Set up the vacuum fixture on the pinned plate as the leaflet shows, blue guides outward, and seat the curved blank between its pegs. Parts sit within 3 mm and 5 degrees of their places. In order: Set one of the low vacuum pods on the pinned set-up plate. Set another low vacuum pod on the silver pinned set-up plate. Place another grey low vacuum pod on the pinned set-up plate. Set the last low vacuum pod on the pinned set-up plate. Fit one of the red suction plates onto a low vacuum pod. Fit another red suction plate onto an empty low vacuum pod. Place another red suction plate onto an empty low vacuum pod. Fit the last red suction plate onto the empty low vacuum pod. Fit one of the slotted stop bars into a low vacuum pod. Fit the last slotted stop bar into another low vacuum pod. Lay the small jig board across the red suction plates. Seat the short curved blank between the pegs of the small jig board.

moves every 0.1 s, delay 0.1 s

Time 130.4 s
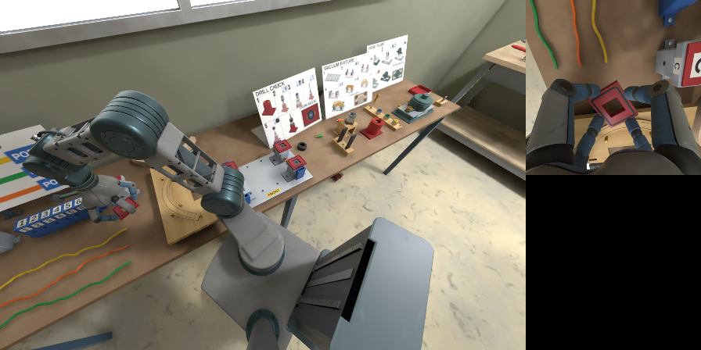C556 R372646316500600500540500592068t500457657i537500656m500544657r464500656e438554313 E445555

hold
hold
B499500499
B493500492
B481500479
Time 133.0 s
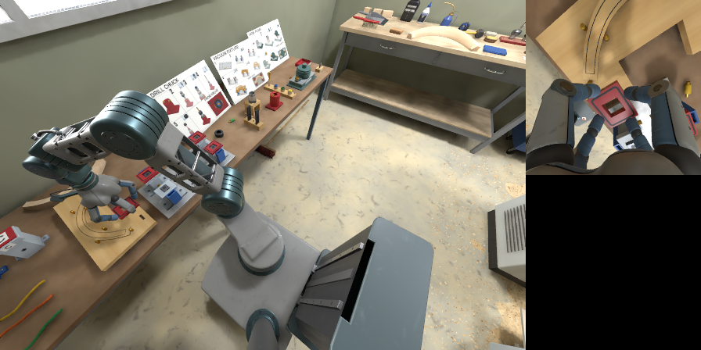C556 R372647316500600500540500592068t500457657i537500656m500544657r464500656e438554313 E445555

R515487514
R525484523
R532487528
R536495532t500518495
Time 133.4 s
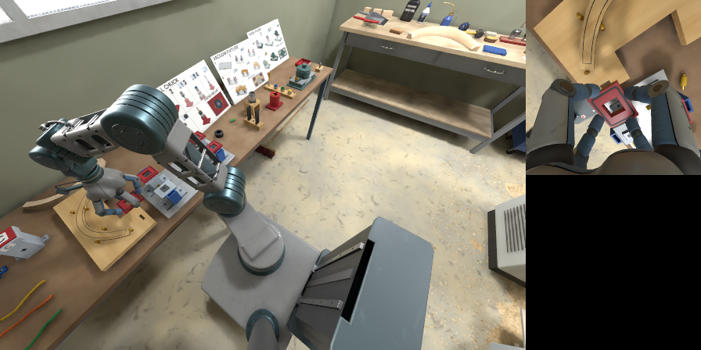C556 R380642323500600500540500592068t500457657i537500656m500544657r464500656e449550317 E445555

R538504534501500500500
R534510531
R527511526
R516512516500500500500
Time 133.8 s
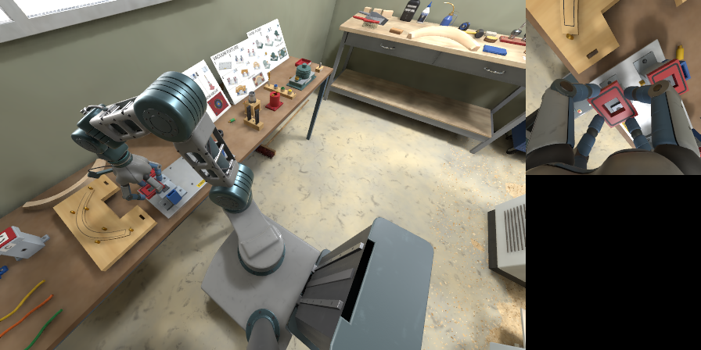C556 R394644336499600501540500592068t500457657i537500656m500544657r464500656e459549321 E445555

R507513507
R502509502
hold
hold
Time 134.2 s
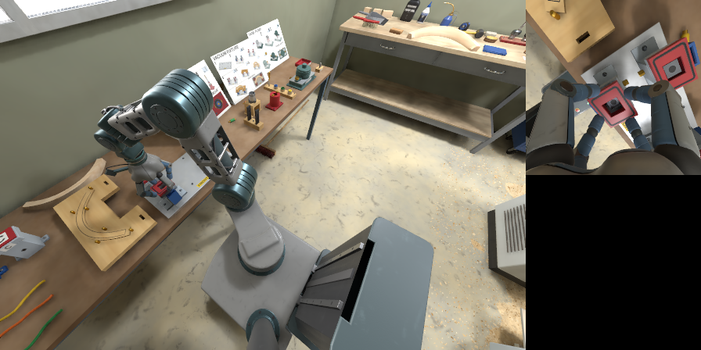C556 R398648340499600501540500592068t500457657i537500656m500544657r464500656e460549322 E445555

hold
Ri479500492m500469488r521500492
hold
R500501499
R500504499501501500500
R500507499
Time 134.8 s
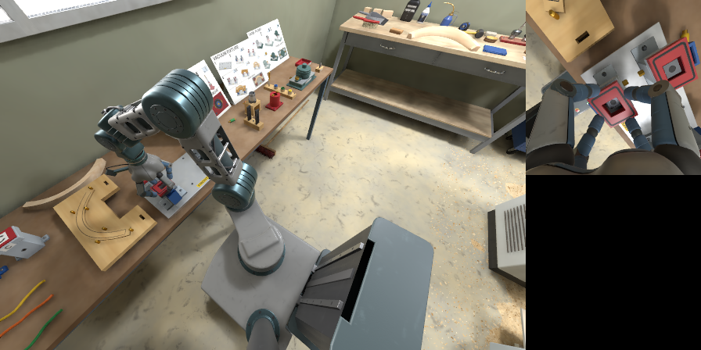C556 R398649339499600501540499592068t500457657i537500656m500544657r464500656e459549322 E445555

R500508500
R500506500
R500503500
hold
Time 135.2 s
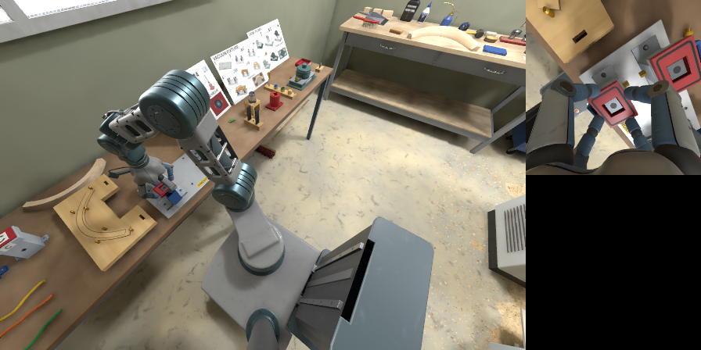C556 R398652339499600502541499591068t500457657i537500656m500544657r464500656e458549322 E445555

hold
Rt500509498i489500497m500484496r511500497
Rt500501500i501500500m500501500r501500500
Rt500498500i502500500m500502500r498500500
Rt500496500i504500500m500504500r496500500
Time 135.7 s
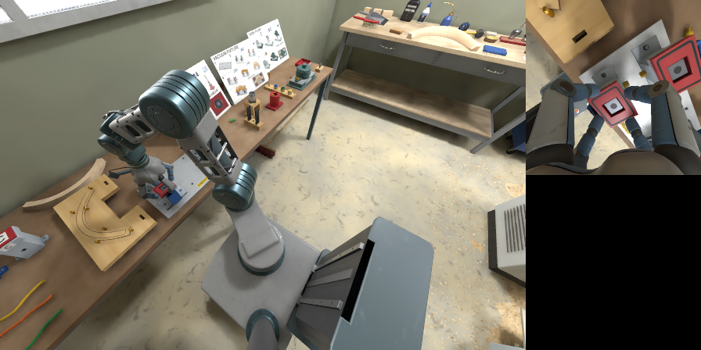C556 R398652339499600502541499591070t500456657i538500656m500546657r463500656e458549322 E445555

Rt500492500i511500501m500507500r488500501
Rt500491500i513500501m500508500r486500501
R500499500t500495500i510500501m500504500r489500501
Rm500501500r491500501
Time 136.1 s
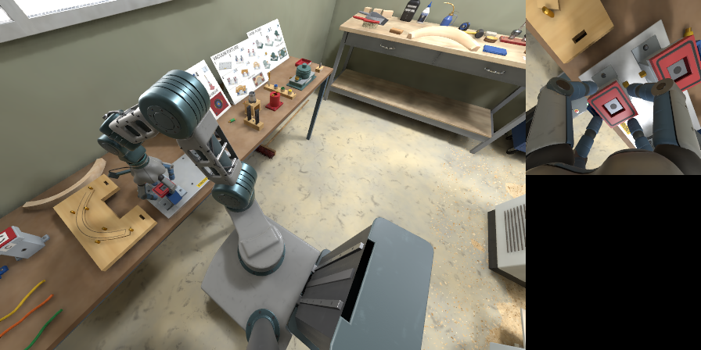C556 R398651339499600502541499591085t500448657i548500657m500552657r453500657e458549322 E445555

Rr496500501
Rr499500500
hold
hold
R500489500
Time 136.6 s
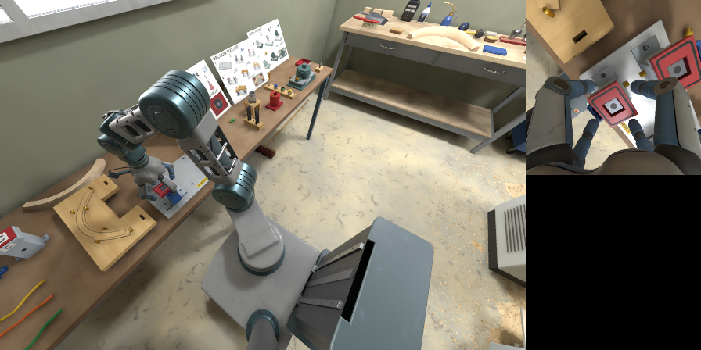C556 R398651339499600502541499591086t500447657i551500657m500553657r448500657e458549322 E445555

R500478500
R501474499
R500478499
R499487500
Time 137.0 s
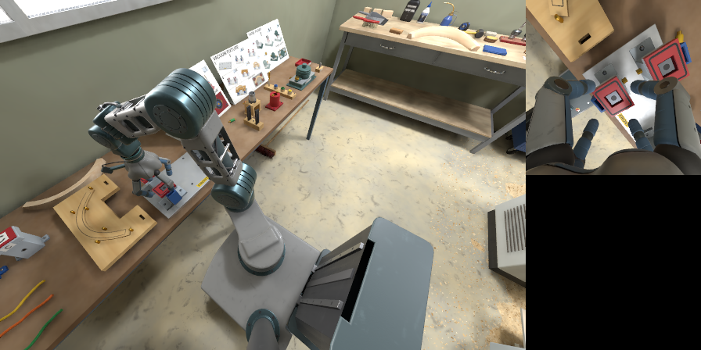C556 R398642339499600502541499591086t500448657i551500657m500552657r448500657e462548321 E445555

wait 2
R500500500
Rt500500501i501500501
Rt500494502i509500502m500506502r489500502
Rt500485503i535500501m500519503r465500501
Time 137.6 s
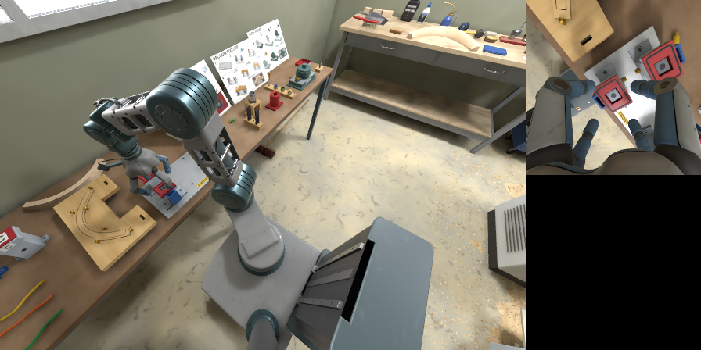C556 R398641339499600502541499591088t500446658i553500658m500553658r447500657e462548320 E445555

Rt500469502i556500491m500532502r447500494
Rt500468499i553500487m500533499r442500483
Ri540500483m500524497r462500484
Rt500487497i522500487m500514497r479500487
